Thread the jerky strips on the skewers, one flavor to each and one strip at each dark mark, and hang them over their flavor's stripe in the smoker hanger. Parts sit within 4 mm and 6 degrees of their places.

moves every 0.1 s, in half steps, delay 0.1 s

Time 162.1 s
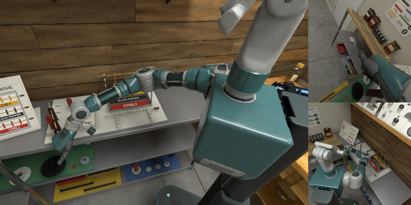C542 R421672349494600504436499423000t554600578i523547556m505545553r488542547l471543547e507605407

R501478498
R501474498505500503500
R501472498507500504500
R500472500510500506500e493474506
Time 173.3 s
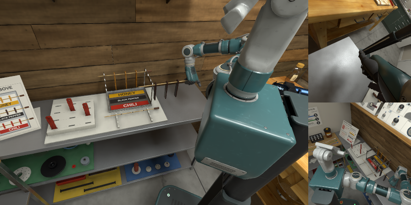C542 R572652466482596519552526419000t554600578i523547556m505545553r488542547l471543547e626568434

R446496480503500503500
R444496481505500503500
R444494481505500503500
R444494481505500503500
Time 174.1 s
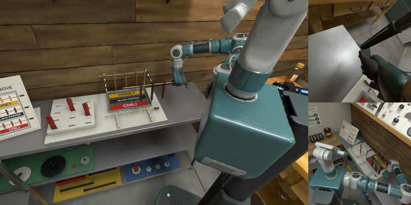C542 R550651459478594526551534421000t554600578i523547556m505545553r488542547l471543547e617571439

R444494481505500503500
R446494482505500503500
R448494480505500505500
R448494482505500505500
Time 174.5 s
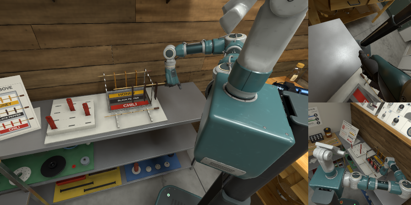C542 R538650456477593530550538422000t554600578i523547556m505545553r488542547l471543547e610573443

R453494491505500503500
R458494504505500503500
R468496520
R477496532
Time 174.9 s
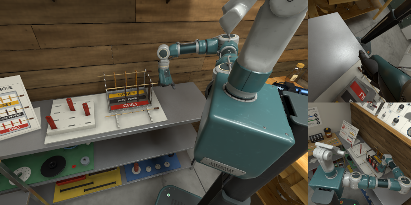C542 R529649456475591533550541424000t554600578i523547556m505545553r488542547l471543547e603575446

R483496541
R487496546502500501500
R485498549
R487498548
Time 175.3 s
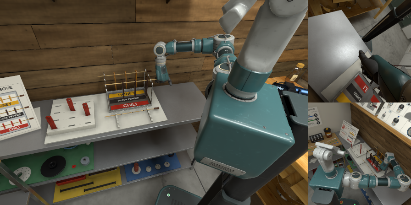C542 R525649465475591533550542424000t554600578i523547556m505545553r488542547l471543547e598576448

R487498546
R487496546
R486496545
R488496542502500501500
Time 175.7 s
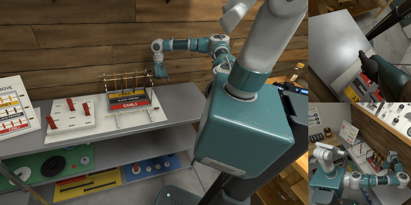C542 R522649475475591533550542424000t554600578i523547556m505545553r488542547l471543547e593577449

R490498533
R492498527
R494498518
R496498509
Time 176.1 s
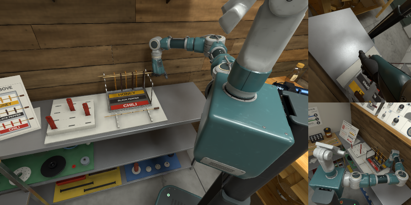C542 R520649483475590534549542424000t554600578i523547556m505545553r488542547l471543547e588578450

R500498502
hold
hold
hold
R500500500
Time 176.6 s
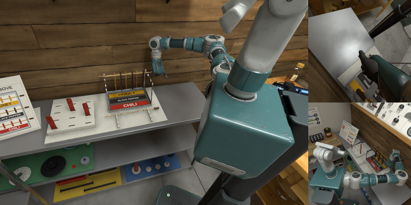C542 R519649484475590534549543424000t554600578i523547556m505545553r488542547l471543547e587579450

R500502500
R499508502500500498500
R499512504501502498500
R499512506501502498500
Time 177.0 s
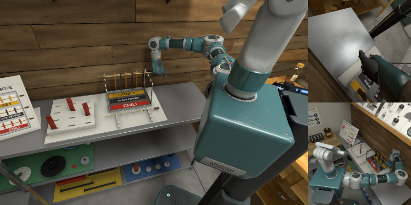C542 R519651485476591535550542424000t554600578i523547556m505545553r488542547l471543547e586579450

R501510504501502498500e484498504
R502508501501500498500
R500506500
R501506498501500498500
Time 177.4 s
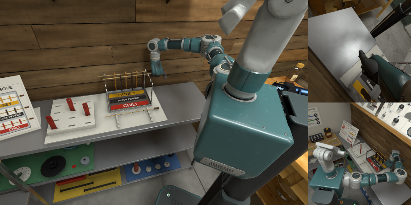C542 R519653486478591536550542424000t554600578i523547556m505545553r488542547l471543547e584579450

R501506498
hold
R501502498
R501500498500498500500
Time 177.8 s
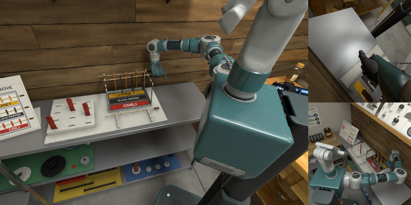C542 R519654486479591536550542424000t554600578i523547556m505545553r488542547l471543547e583579450

hold
R501496498500500500500
hold
Ri501501498m500502497r500501498l500500499
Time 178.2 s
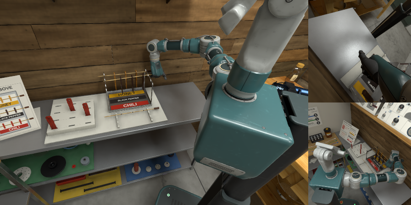C542 R519654486479591536551542425000t554600578i523547556m505545553r488542547l471543547e583580450

R501498496500500500500t502499500i500500503m500501504r500500505l500500504
Rt507497501i500503513m500504518r500503518l500500511
Rt509496502i500506518m500509527r500506527l500505519
Rt508496501i500507516m500509523r500508523l500504515
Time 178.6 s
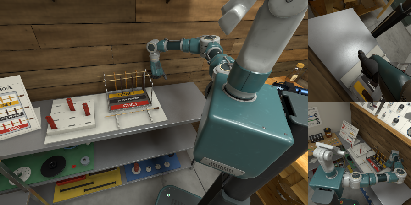C542 R519654486479591536551541425000t559599579i523547564m505546564r488542559l471542554e583580450

Ri500505510r500505512l499505510
Ri500503506m500503505r500504505l499503505
Rl499503503
R503498495
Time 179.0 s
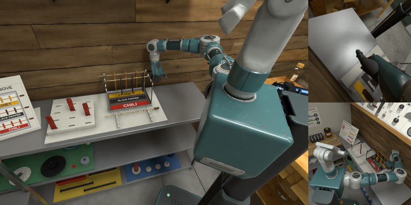C542 R519654486479591536551541424000t565595579i523554578m505554582r488550577l471547569e583580450

R503502495l500502500
R503506495500500502500
R501512496l500501499
R503518495499500504500l500500499
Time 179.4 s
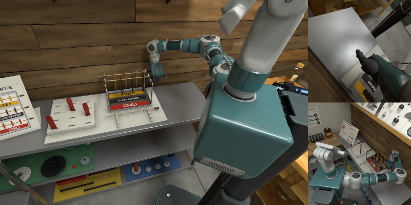C542 R519655486479591536550541424000t565595579i523554579m505554583r488550578l471549569e583580450

R503520489l500499499
R508518484l500499499
R508518475500500502500l500499499
R514516472
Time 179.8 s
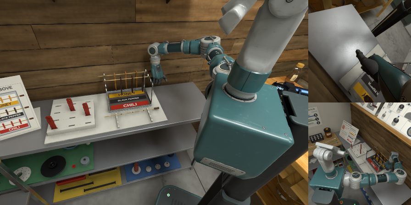C542 R520659484477591535550542424000t565595579i523554579m505554583r488550578l471549568e584580450

R521508476500504502500
R530500487500510500500
R540492496500518500500
R547486505502522500500
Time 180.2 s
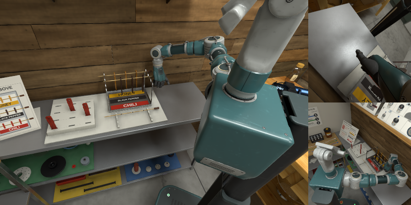C542 R525661481479591537546542422000t565595579i523554579m505554583r488550578l471548568e589580450

R552484510502524500500
R550482511502524500500
R544482510500522500500
R535482510500518502500
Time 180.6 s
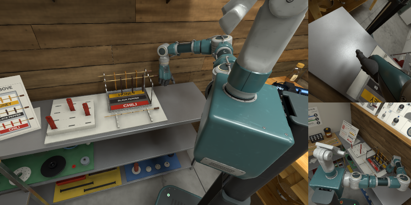C542 R535658483485590541532543416000t565595579i523554579m505554583r488550578l471548568e597578448

R520482514500512500500
R503482514
R494486510
R495492505
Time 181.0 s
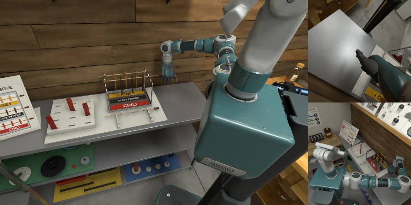C542 R538654486488590542526543414000t565595579i523554579m505554583r488550578l471548568e600576447

R498494500
hold
hold
hold
Rm499500500
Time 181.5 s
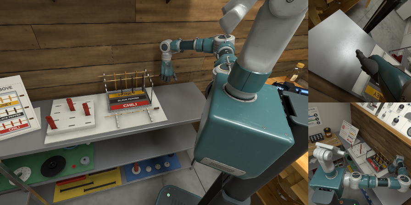C542 R537654487488590542526543414000t565595579i523554579m505554583r488550578l471548568e599577447

R497498497
R495498495i501500500
R492498494m499500500
R490498492i502501500m498500500
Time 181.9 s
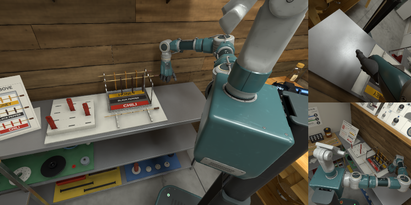C542 R537654487488590542526543414000t565595579i523553578m505554583r488550578l471548568e599577448

R486496491i502501501
R484496492i502501501m497500500
R482498492
R481500490i502502501
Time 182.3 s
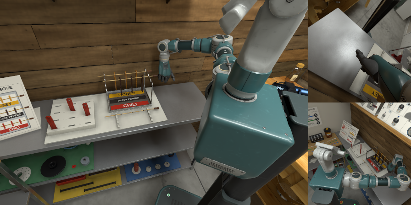C542 R534653486488590542526543414000t565595579i524550577m505554583r488550578l471548568e597577448

R481498490m496499499
R484498492i503502501
R486498493i503502501
R490498494m496500499
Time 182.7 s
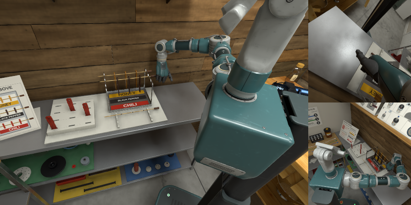C542 R530654485488590542526543414000t565595579i524549576m504552582r488550578l471548568e594578449

R493498496i503502502m495500499
Ri504502502
R499498496
hold
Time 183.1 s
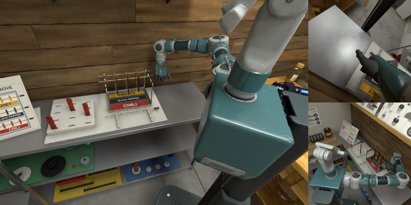C542 R528654484488590542526543414000t565595579i525546574m504550581r488550578l471548568e593578449

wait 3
R504498499
R510498500
R518496500
R526492496502500501500
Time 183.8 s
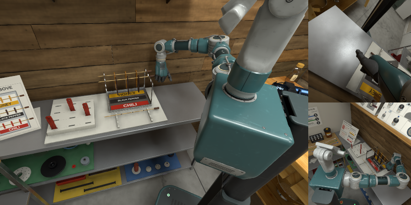C542 R529653484488590542526543414000t565595579i525546574m504550581r488550578l471548568e593578449

R528480479502496501500
R525468459502494501500
R523456443504490501500
R524452437504488501500
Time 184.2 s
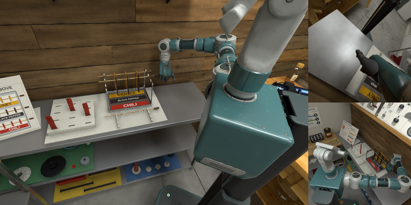C542 R534649480486589543528545415000t565595579i525546574m504550581r488550578l471548568e600576447

R523450435504488501500
R521452435504488501500
R522454437504488501500
R521456441502490501500
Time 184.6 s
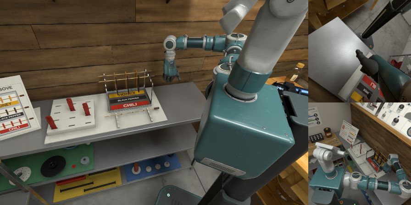C542 R538639467481587545535549420000t565595579i525546574m504550581r488550578l471548568e610573443

R515466453502492501500
R509478469
R504490485500498500500
hold
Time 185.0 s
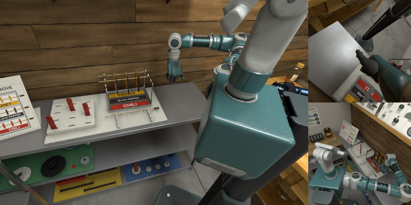C542 R541633459478586545538550423000t565595579i525546574m504550581r488550578l471548568e616571440

hold
hold
R501498498
Rt502498502i503503505m495501500
Rt511480514i504506524m494501500r500499500
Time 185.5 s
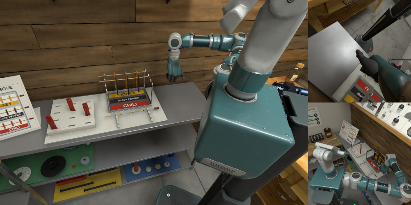C542 R541633459478587545539550422000t565595579i525546574m504550581r488550578l471548568e617571440

Rt506449533i501519544m493499498r500497497l501498499
Rt479422541i502547547m494497497r501493493l504495497
Rt442416529i499553523m497495496r502493492l506494496
Rt447443512i493538504m499496496l506495495
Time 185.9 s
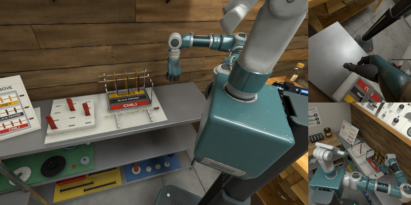C542 R541633459478587545539550422015t562532620i527578626m502547578r489545573l473544566e617571440

Rt468470499i494517497m499499498r501498497
Rt490488497i496505498m500499499l503498497
Rt496495498i497502499r500499499l502498498
Ri497501499r500499499
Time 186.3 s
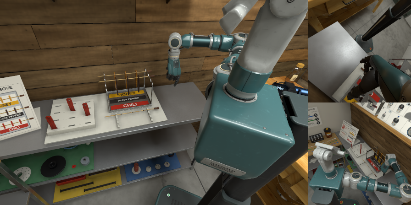C542 R541633459478587545539550422071t517488623i520605624m501544575r490542569l478540561e617571440

Ri498500500r500499499
Ri498500500r500499499l500500499
Rr500499499
Rr500499499
Rr500499499
hold
Rr500500499
R499498494500504500500t499508502i499489502
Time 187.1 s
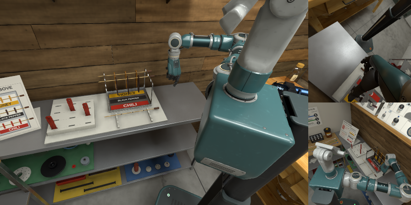C542 R541633459478587545539550422072t516488623i516606623m501543575r490540567l478539559e617571440

R496498491498514500500t500514502i499483501
R491500482496530501500t500514501i499483495
R485500473493552504500t500509500i499487488
R479500464491568504500i500488484e495506505
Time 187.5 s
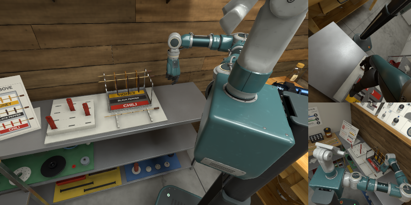C542 R540633457483587546530549418051t515500626i516589624m501543575r490540567l478539559e616571440

R478500458491578504500t500501497i501490489e495508503
R477500454491582504500t500505493i502490495e499508502
R478502452489582505500t500511485i501491499e501500498
R476500452489582505500t500511484i500494499e506498499
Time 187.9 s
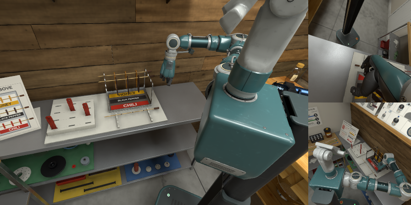C542 R537633450504590544483544412038t516506622i516574608m501543574r490540567l478539559e614573441

R476500450489584505500t501509489i501494500e505498497
R474500451489584507500t501509495e505500497
R474504453491582506500t501510499
R471506458491582506500t500503499i500495497m500501500r500500499
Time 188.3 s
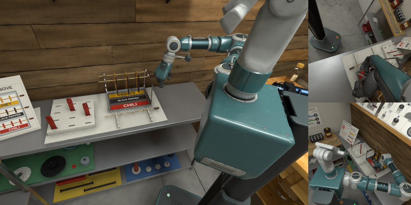C542 R532634440523593529435537433021t516520607i517569609m501542574r490540566l478539559e615572441

R468512462494582508500t500496500i500497499m500501501
R466516469496584509500t501500500
R465522474498584509500t501503500
R462526480500584510500
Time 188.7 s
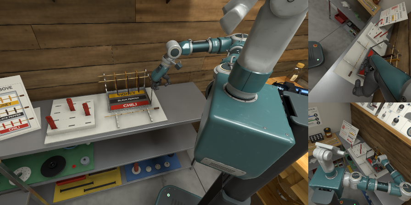C542 R525637431529595507406530486017t517523607i518568608m501542573r490540566l478539559e613572442

R460530487503582512500t500503500i500497499
R457534492505582511500t500509497i501489495m501501499r500500498l501500499
R457536494504584509500t500502500i500498499m501501501r500500501l501500500
R458536496506584509500t500504498i501493497m501501500r500500499l500500499
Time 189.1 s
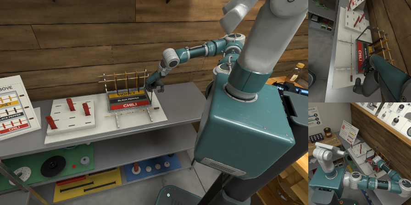C542 R517642429524597495409524534011t517528606i518567608m501542573r490540565l479539559e607574445

R456534496507584511500t500496502i500500501m500502503r500500501l500500501
R458536498507580511500t500501500i500496499m500501502e412530517
R461542501509572510500t500498501i499500500m500501501e413528513
R466552506513560511500m500501501e421532507
